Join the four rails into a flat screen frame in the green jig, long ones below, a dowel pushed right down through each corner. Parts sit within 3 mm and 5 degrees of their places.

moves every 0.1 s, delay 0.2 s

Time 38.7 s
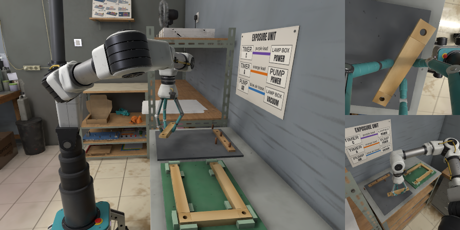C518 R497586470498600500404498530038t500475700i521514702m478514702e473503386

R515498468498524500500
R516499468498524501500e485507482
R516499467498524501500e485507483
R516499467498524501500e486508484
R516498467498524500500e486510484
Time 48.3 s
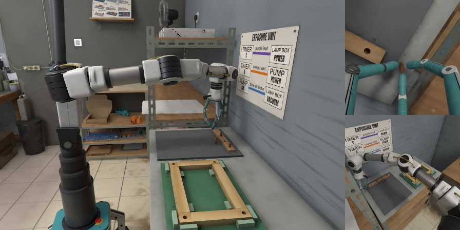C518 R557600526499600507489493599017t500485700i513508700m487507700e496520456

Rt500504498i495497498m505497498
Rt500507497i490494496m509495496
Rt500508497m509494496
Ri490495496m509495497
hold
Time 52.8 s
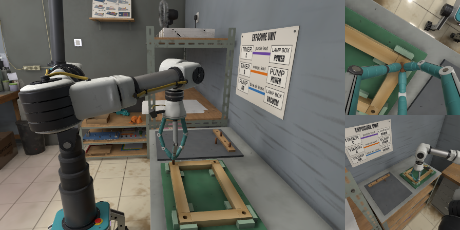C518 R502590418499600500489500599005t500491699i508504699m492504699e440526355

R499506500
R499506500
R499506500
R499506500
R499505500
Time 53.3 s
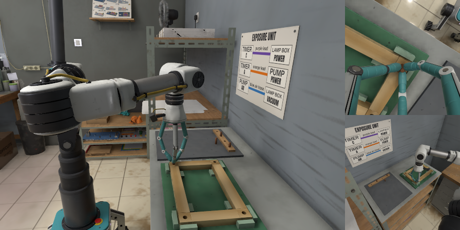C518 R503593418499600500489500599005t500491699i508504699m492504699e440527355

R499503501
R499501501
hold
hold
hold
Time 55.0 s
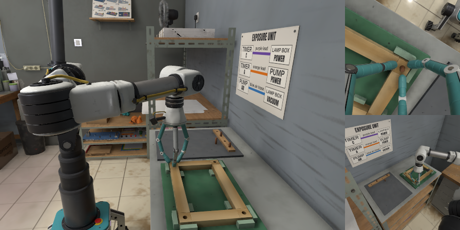C518 R503595418500600500489500599025t500481699i517509699m484509699e440527355

R505477509i497498500
R516470522t500503500m501499500e522477513
R526471536t500504500m503498500e536468522
R535480547e545462531
R538488552m502499500
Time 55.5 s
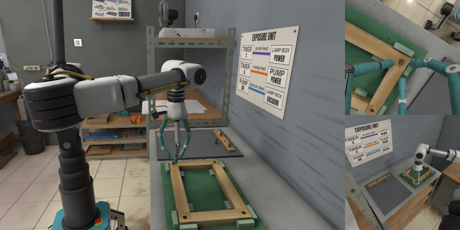C518 R504591419500600500490500599033t500476700i518511700m479512700e443524357

R539495553
R539497553m501500500
R540499553
R540499554
R540499554e538488551
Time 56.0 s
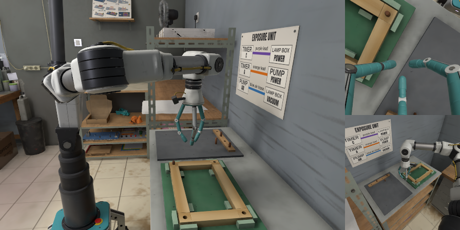C518 R519585439499600500489500599028t500480700i517510700m482510700e464510374

R540499554
R540498553
R540498553
R540499553
R539500553
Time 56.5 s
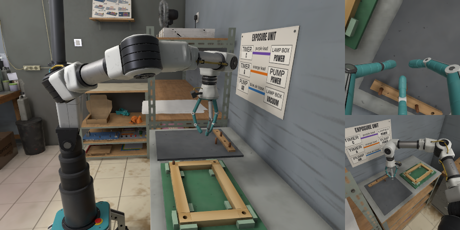C518 R539585464498600500489500599027t500480700i517510700m483510700e481504397

R538503552500500498500
R536507549
R528513539
R519517526
R509513513
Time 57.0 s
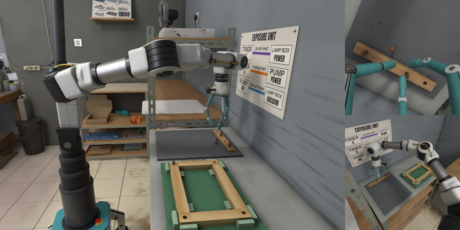C518 R556586487499600500489500599027t500480700i517510700m483510700e492507425

hold
hold
R498499501
hold
R498500501t500503500i497498500m503498500
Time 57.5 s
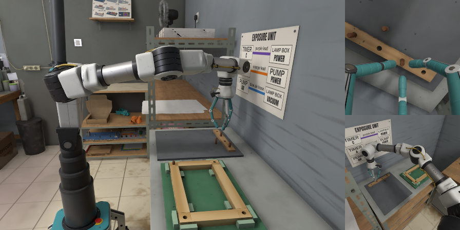C518 R561591494500600500490500599027t500480700i517510700m483510700e495512434

R498506500t500503499i497498499m503498499
R498513499t500507498i491495497m509495497
R499518499t500501500i499500500m501500500
R499518500t500504499i495497499m505497499
Rt500499501i502501502m498501502
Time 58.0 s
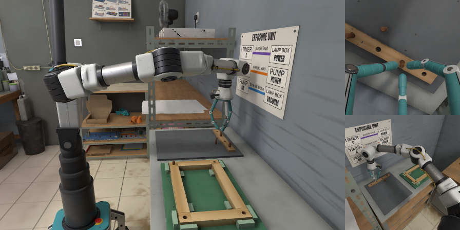C518 R561594493500600500489500599014t500485698i511507698m489507698e495512433

R498504501t500502499i497498499m503498499
Rt500499501i502501501m498501501
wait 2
Rt500504500i497498500m503498500
hold
Rt500505500i496498500m504498500
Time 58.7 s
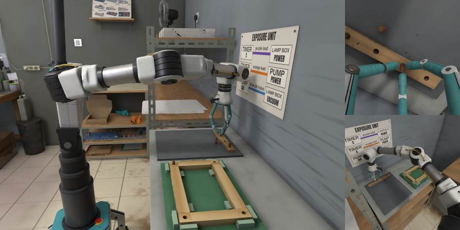C518 R561598493500600500489500599016t500485699i512507699m488507699e495515433

Rt500503499i496498499m504498499
Rt500506498i492495497m508495497
Rt500507497i490494496m510494496
Rt500507498i490494496m510494496
hold
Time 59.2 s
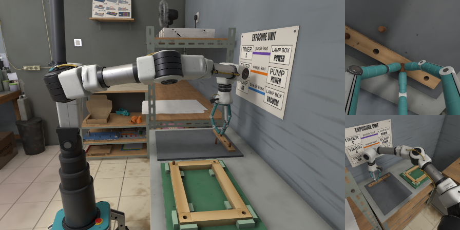C518 R561598493500600500489500599007t500490699i508505699m492505699e495515433

Rt500507498
hold
hold
R498486499
R498473495
R496461481
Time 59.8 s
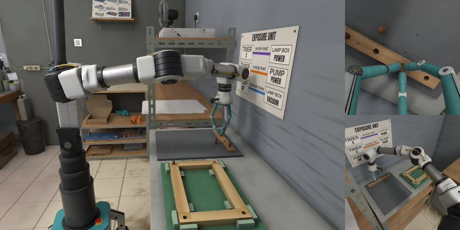C518 R561598493500600500489500599006t500491699i508505699m492505699e495515433

R494461463
R492471446
R491482436e484489449
R491492432
R491496431
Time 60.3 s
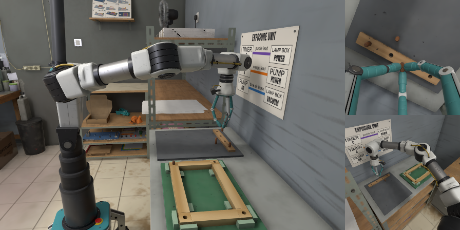C518 R560585483501600500490500599006t500491699i508505699m492505699e492508423

R490499432
R491499432
R490498432
R490498431
R490498432
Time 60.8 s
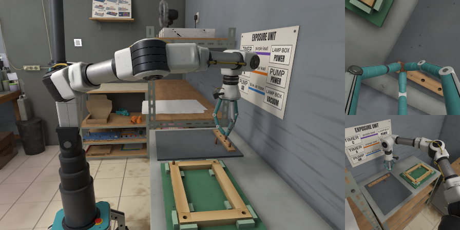C518 R557583453500600500490500599006t500491699i508505699m492505699e484507401

R491499432
R491499432e476508468
R491499431e477507471
R490498432
R490498432
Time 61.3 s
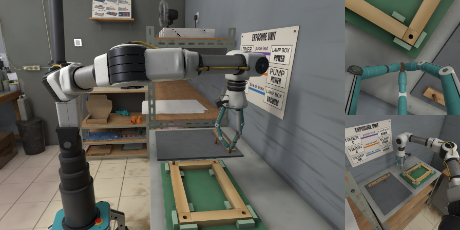C518 R554583423500600500489500599006t500491699i508505699m492505699e473510383

R490499432
R491499431
R491499432
R490499432
R490501433
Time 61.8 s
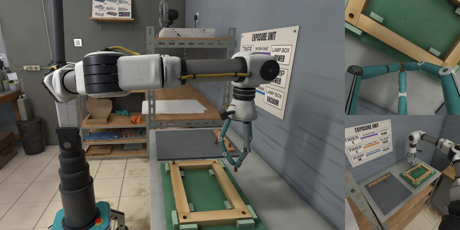C518 R551584393500600500489500599006t500491699i508505699m492505699e463514372

R491504436
R492510448
R494514463
R496511481
hold
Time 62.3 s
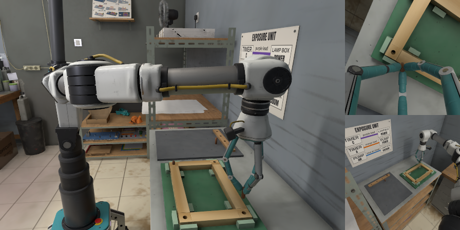C518 R548585365500600501489499599006t500491699i508505699m492505699e457518366

R498500499
R498498501
hold
hold
R498500502
R497501502
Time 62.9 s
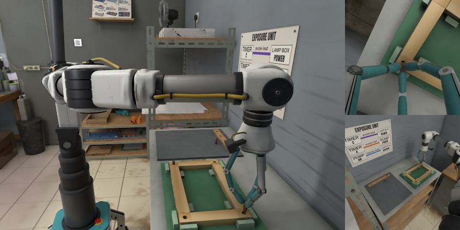C518 R547589359500600500489500599006t500491699i508505699m492505699e457519366

R497503502
R498503501
R498504501e505499504
R498505501
R498505501
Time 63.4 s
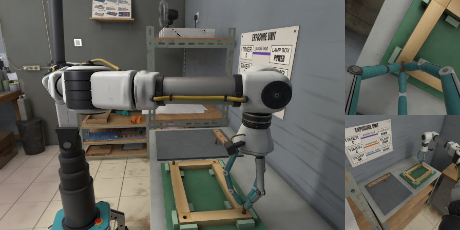C518 R547590360500600500489500599006t500491699i508505699m492505699e456520365

R498505501
R498506500
R498506500
R498506501
R498505501
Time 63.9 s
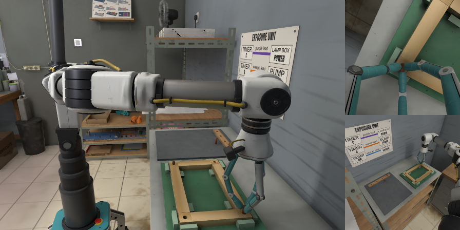C518 R547593360500600500489500599006t500491699i508505699m492505699e456520365

R498503501
hold
hold
Rt500505498i492494496m508495496
R498499501t500502500i497498499m504498499
Rt500499500i500501500m499500500
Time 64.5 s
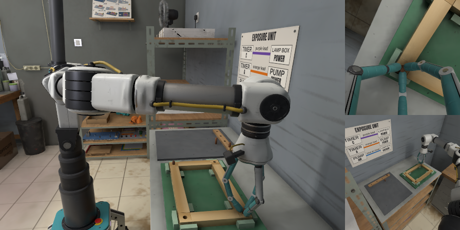C518 R547595360500600500489500599006t500491699i508505699m492505699e456520365

Rt500499500i501501500m499501500
Rt500498500i502501500m498501500
Rt500498500i502501500m498501500
Rt500495500i505502500m495503500
Rt500491500i509505500m491505500
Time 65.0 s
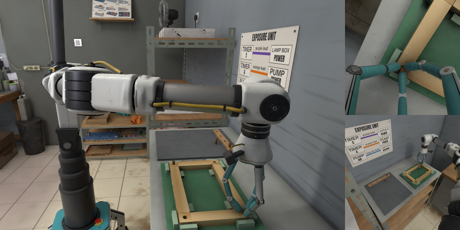C518 R547595359500600500490500599009t500489699i509506699m491505699e456520365

Rt500490500i509505500m491505500
Rt500496500i508504501m493504501
R498498502m495503501
R499489504t500502500m500500501
R500479509m503498500
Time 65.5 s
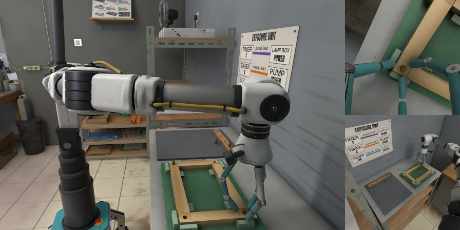C518 R547595359500600500490500599030t500478699i518511699m481511699e456520365

R503471524i499500500
R505470541i497499500
R508477555
R509485563i498499500
R509493565i499499500
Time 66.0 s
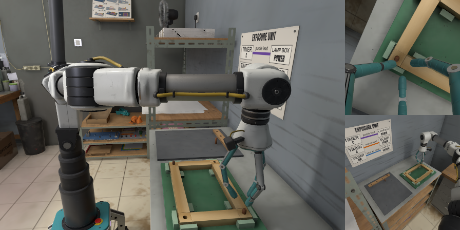C518 R548589364500600500490500599030t500480699i520512700m482510700e457518366

R510496566e521490520
R510498566
R510498566
R509499566
R510499565501500500500
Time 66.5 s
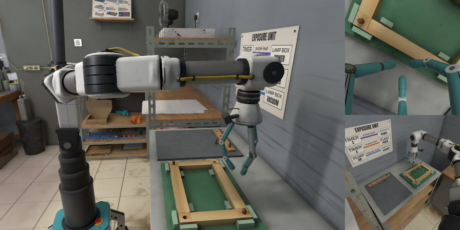C518 R553584393500600499490501599027t500480699i518510700m483510700e465513373

R510498565
R510498566
R510498566
R510499566e525495538
R510499566
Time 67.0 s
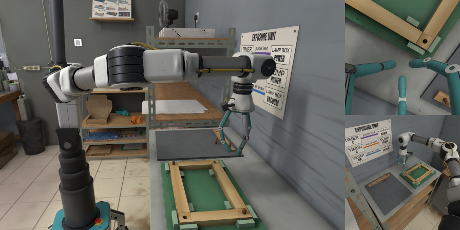C518 R557584421500600500490500599027t500480699i518510700m483510700e475510385

R510499565
R509502565
R509506562
R507513550
R505516535
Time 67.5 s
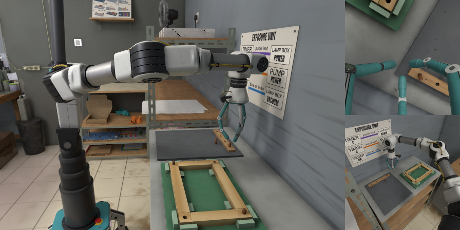C518 R562585447500600500489500599027t500480699i518510700m483510700e485508403

R502514519
hold
hold
hold
R498506499t500501500i498499500m502499500
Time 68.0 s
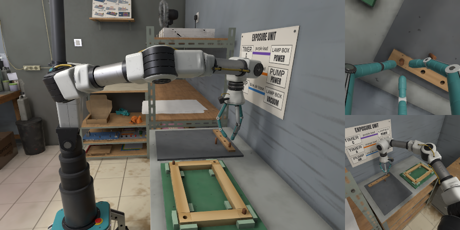C518 R564590464499600500489500599027t500480699i518510700m483510700e490511414

R498513499t500504500i495498500m505497500
R498519499m504498500
R499517500t500500501i499500500m501500500
R499511500t500504499i494496498m506497498
Rt500502500i500499500m501500500
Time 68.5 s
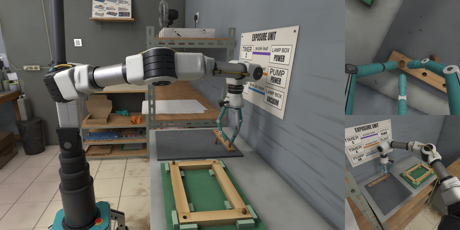C518 R565594464500600500489500599019t500483699i514508700m486508700e491513413

R498500501t500504498i495497498m505497498
R498499501t500499501i502501501m498501501
Rm498501501
Rt500500501i500500501m500500501
Rt500505500i496498500m504498500
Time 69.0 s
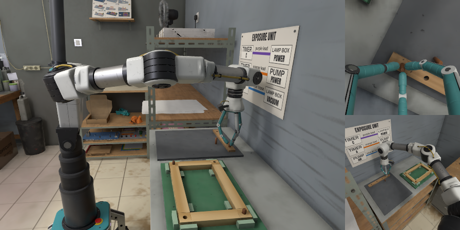C518 R564598464500600500489500599013t500486699i511506699m489506699e491514413

Ri496498500
Rt500501500i499499500m501499500
Rt500504498i494496497m506496497
Rt500508497i490494496m510494496
hold
hold
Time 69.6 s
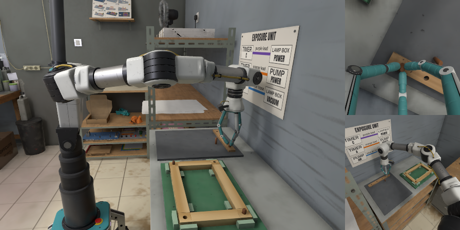C518 R565598463500600500489500599008t500489699i509505699m492505699e491514413

R498486500
R496473497
R489462484
R479461470
R471470455e475486454
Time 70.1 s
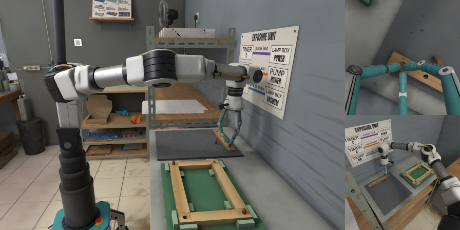C518 R565596463500600500489500599006t500490699i508504699m493505699e490513412

R466481447e470490448
R464492443e467498446
R464497442
R464502443
R466505446
